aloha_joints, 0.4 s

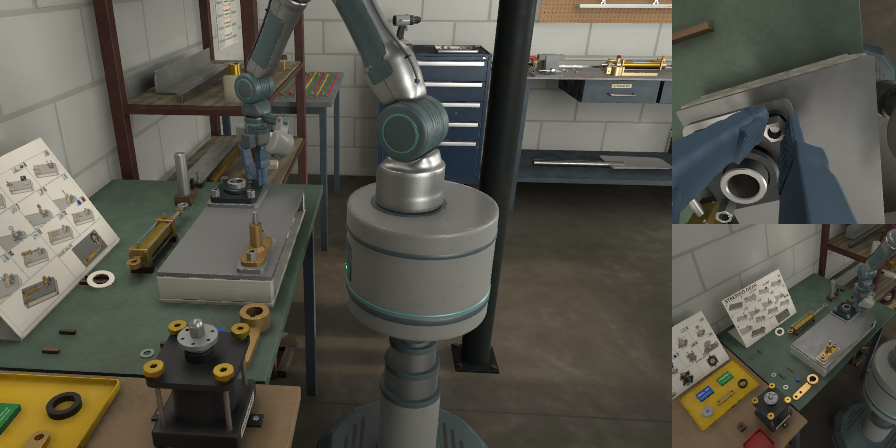R joints 26 26 124 -1 31 -85, 423 -196 928, -1 0 -100, -86 51 1, 18. Torso joints 207. Base. Camera 69 1198 1441, 10 -91 -41, -99 -11 0
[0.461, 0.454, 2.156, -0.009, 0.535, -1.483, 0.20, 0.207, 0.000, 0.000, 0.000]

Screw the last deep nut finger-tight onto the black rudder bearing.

[0.444, 0.463, 2.145, -0.011, 0.539, -0.567, 0.00, 0.207, 0.000, 0.000, 0.000]
